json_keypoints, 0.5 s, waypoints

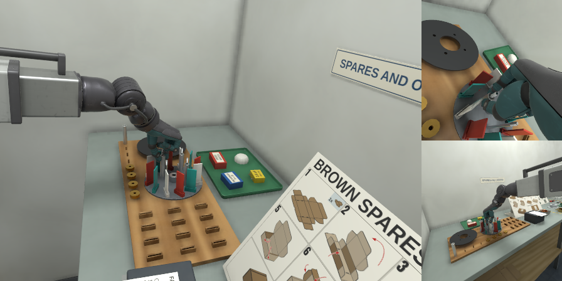R 703 47 936, -1 3 -100, 97 25 0, 0, tips 17 40 122, 16 63 122, 7 33 70, -8 28 64, -17 31 57. Base. Camera 439 -605 1335, 49 76 -43, 86 -50 9
{"arm": {"points": [703.9, 44.2, 1055.9, 692.9, 45.0, 936.0, 712.3, 50.0, 935.9], "thumb": [17.4, 40.1, 122.3], "index": [15.6, 63.0, 122.3], "middle": [6.8, 32.9, 70.3], "ring": [-7.7, 28.5, 64.1], "little": [-17.0, 30.9, 56.6]}, "base": [0.0, 0.0, 0.000]}

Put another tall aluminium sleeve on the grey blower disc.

{"arm": {"points": [704.1, 44.0, 1054.5, 692.9, 44.6, 934.6, 712.3, 49.6, 934.5], "thumb": [16.6, 41.1, 121.7], "index": [15.6, 62.1, 122.3], "middle": [6.8, 32.9, 70.1], "ring": [-7.7, 29.0, 63.6], "little": [-17.2, 30.9, 57.0]}, "base": [0.1, 0.0, 0.000]}
